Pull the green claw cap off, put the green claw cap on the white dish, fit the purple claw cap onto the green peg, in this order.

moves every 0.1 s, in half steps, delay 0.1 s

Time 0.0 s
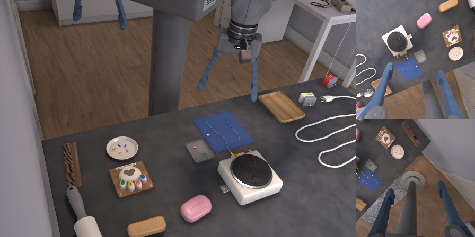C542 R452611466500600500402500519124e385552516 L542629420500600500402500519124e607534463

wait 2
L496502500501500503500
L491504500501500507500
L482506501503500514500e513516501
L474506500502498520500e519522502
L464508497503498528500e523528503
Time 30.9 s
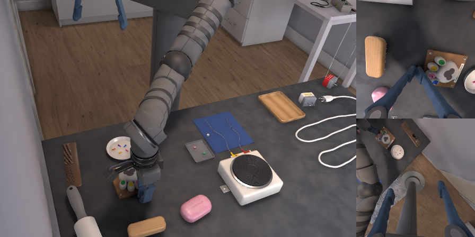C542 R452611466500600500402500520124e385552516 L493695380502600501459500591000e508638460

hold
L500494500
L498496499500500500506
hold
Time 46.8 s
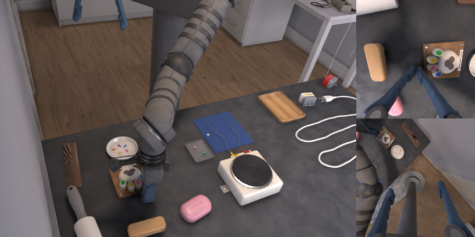C542 R452611466500600500402500520124e385552516 L495694379498600500481500598002e509640461

L500508500
L500508500
L499510502
hold
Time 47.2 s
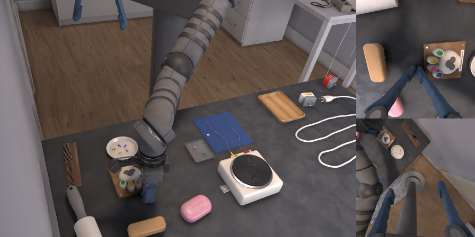C542 R452611466500600500402500520124e385552516 L495695379498600499481500598002e509640461

hold
hold
L498504504
L500500504
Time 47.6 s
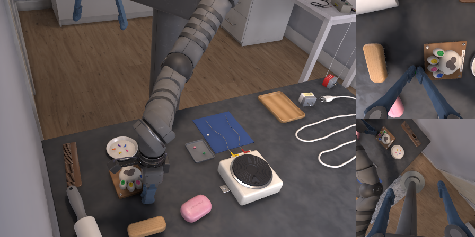C542 R452611466500600500402500520124e385552516 L495695379498600499481500598002e509640461

L500496504
L500494500
hold
L501496498500500500497
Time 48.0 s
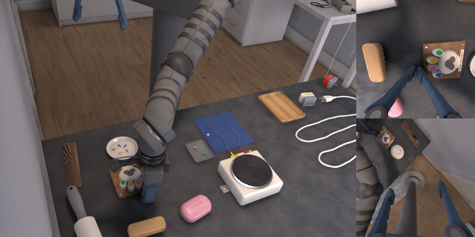C542 R452611466500600500402500520124e385552516 L495694379498600500481500598001e509640461

hold
hold
L500500500
L500500500500500500506
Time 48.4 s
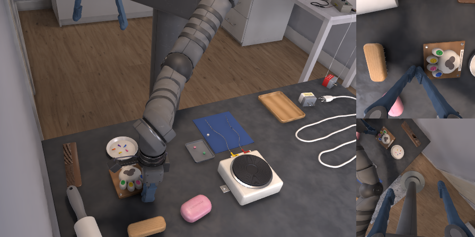C542 R452611466500600500402500520124e385552516 L495694379498600500481500598000e509640461

hold
hold
L500498500500500500509
hold
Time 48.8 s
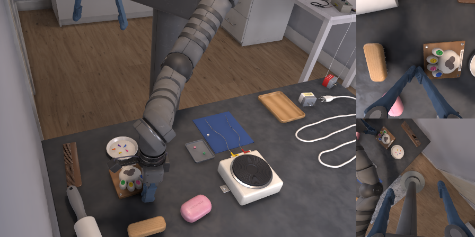C542 R452611466500600500402500520124e385552516 L495694379498600500481500598008e509640461

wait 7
L502500501500498500500
L502502501501496498500
L502504501501494498500
L502506501
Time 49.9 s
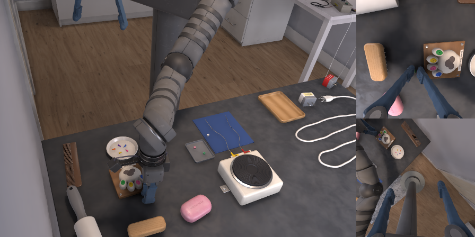C542 R452611466500600500402500520124e385552516 L495694379498600500480500598008e509640461

L502510501500498500500
L500512500
L500510500
hold
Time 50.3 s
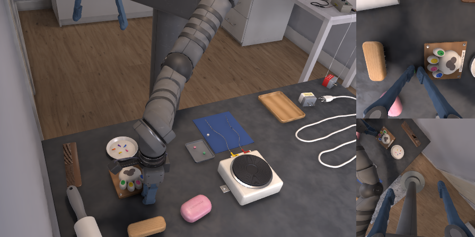C542 R452611466500600500402500520124e385552516 L495695379498600500479500598008e509640461

hold
hold
L500506500500500500497
hold
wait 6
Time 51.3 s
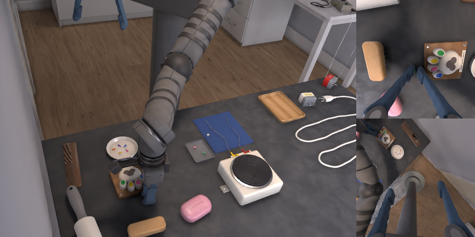C542 R452611466500600500402500520124e385552516 L495695379499600500479500598002e509640461

hold
hold
hold
hold
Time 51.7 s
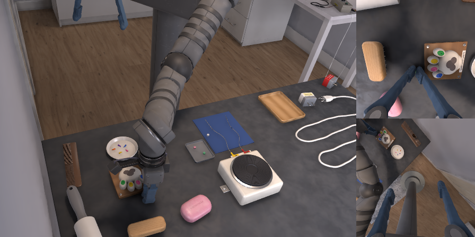C542 R452611466500600500402500520124e385552516 L495695379499600500479500598001e509640461

L500510500
L500516500
hold
hold
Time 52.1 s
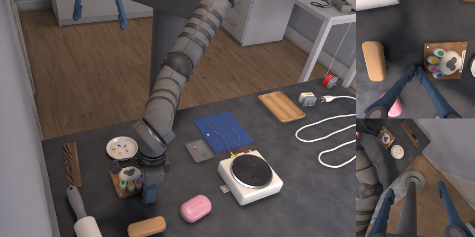C542 R452611466500600500402500520124e385552516 L495695379499600500478500598001e509640461

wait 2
L500510500
L500506500
L500500500
L500498500
L500494500
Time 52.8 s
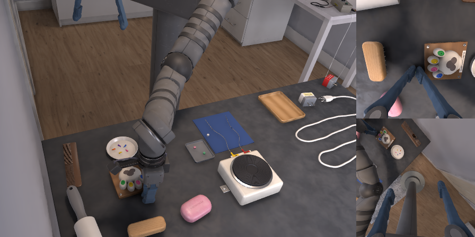C542 R452611466500600500402500520124e385552516 L495695379499600500479500598001e509640461

hold
L500494500
hold
L500498500500500500506
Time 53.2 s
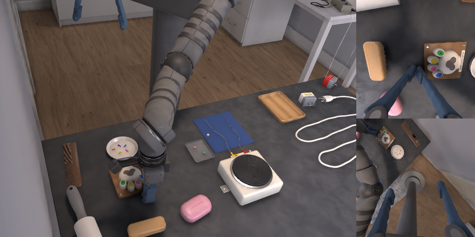C542 R452611466500600500402500520124e385552516 L495694379498600500479500598000e509640461

hold
hold
hold
hold
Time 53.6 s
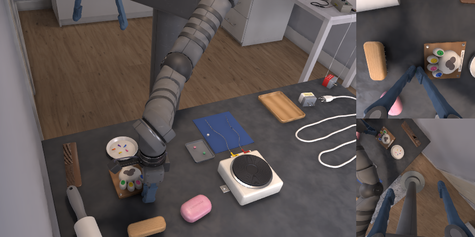C542 R452611466500600500402500520124e385552516 L495694379498600500479500598002e509640461

L500498500500500500507
hold
hold
L500498500
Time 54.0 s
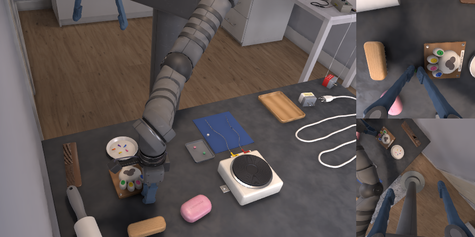C542 R452611466500600500402500520124e385552516 L495694379498600500479500598008e509640461

hold
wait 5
L499502502500490500500
L499502502500482500500
L499504502
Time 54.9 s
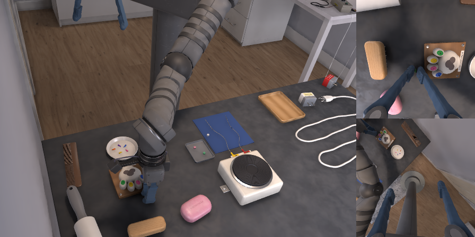C542 R452611466500600500402500520124e385552516 L495694380498600500475500597008e509640462

L500506500500490500500
L500510500
L500514500
L499512502
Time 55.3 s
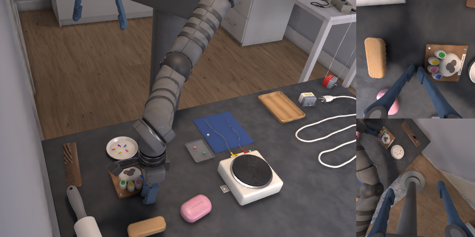C542 R452611466500600500402500520124e385552516 L495695380498600500471500596008e508640462

hold
hold
hold
L500510500500500500497
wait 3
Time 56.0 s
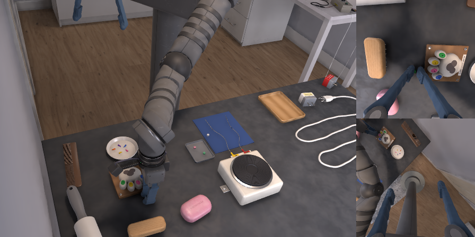C542 R452611466500600500402500520124e385552516 L495695380499600500470500596001e508640462

hold
hold
hold
hold
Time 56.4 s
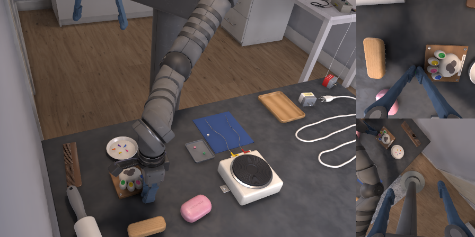C542 R452611466500600500402500520124e385552516 L495695380499600500470500596001e508640462

L503514499
L503516499
hold
hold
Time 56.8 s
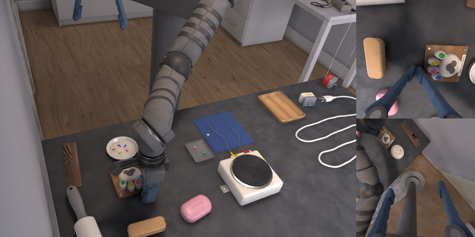C542 R452611466500600500402500520124e385552516 L495695380499600500470500595001e508640462

L502518501
hold
hold
L502510501
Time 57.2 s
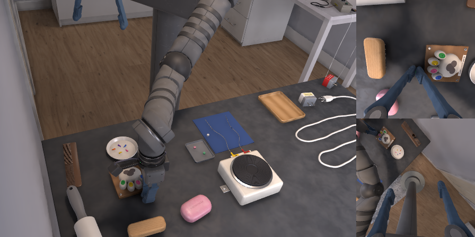C542 R452611466500600500402500520124e385552516 L495695380499600499470500595001e508640462

L502502501
hold
hold
hold
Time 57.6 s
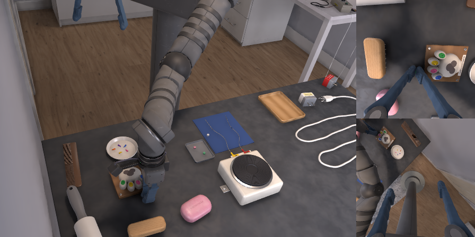C542 R452611466500600500402500520124e385552516 L495695380499600500470500596001e508640462

hold
L502500501
L502498501
L502496501
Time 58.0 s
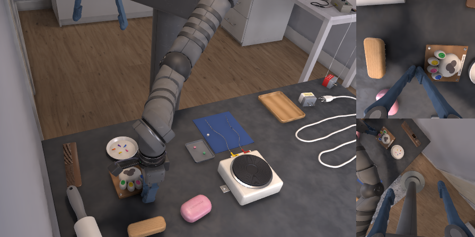C542 R452611466500600500402500520124e385552516 L495695380499600500471500596001e508640462

L500496500
hold
hold
L500498500
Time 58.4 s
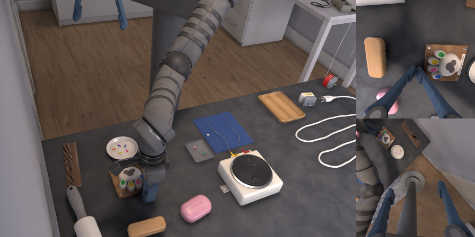C542 R452611466500600500402500520124e385552516 L495694380499600499471500596000e508640462

hold
hold
hold
L500498500500500500503
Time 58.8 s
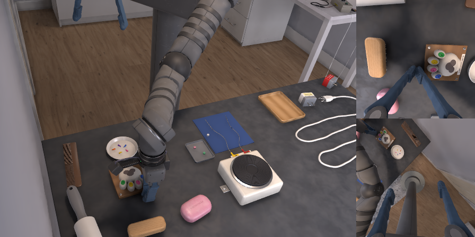C542 R452611466500600500402500520124e385552516 L495694380499600499471500596000e508640462

hold
hold
L500498500
hold
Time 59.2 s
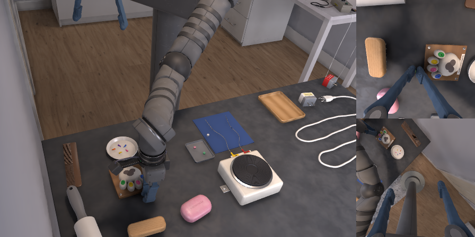C542 R452611466500600500402500520124e385552516 L495694380499600499471500596008e508640462

hold
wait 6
L501500503500492500500
L501502503500488500500
L500504504500488500500
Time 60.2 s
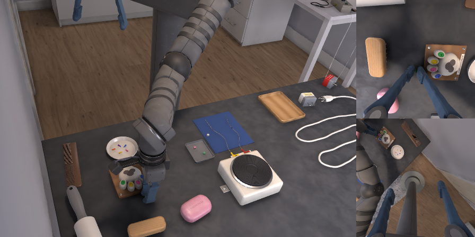C542 R452611466500600500402500520124e385552516 L495694380499600499469500595008e508640462

L501506503
L501510503
L500510500
L500508500
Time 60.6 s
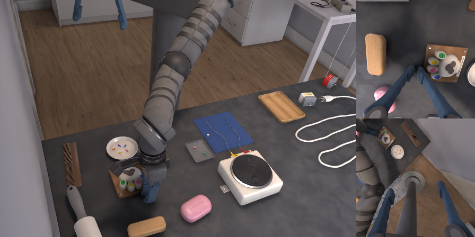C542 R452611466500600500402500520124e385552516 L495695380499600499465500594008e508641463

hold
L500506500
hold
hold
L500506500500500500497
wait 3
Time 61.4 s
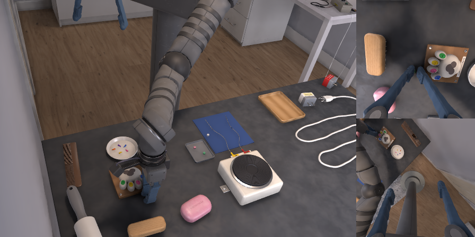C542 R452611466500600500402500520124e385552516 L495695380499600499465500594006e508641463

hold
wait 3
L500502500
L502500501
L506500502499498502500
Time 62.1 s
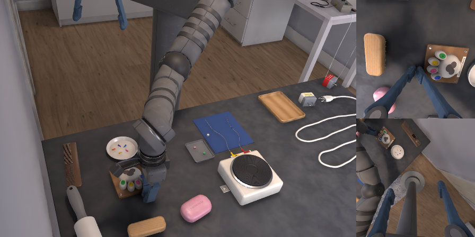C542 R452611466500600500402500520124e385552516 L495695380499600500465500594002e508641463

L512498503499494502500
L517500505500488500500
L521500507500480500500
L525500509500474500500
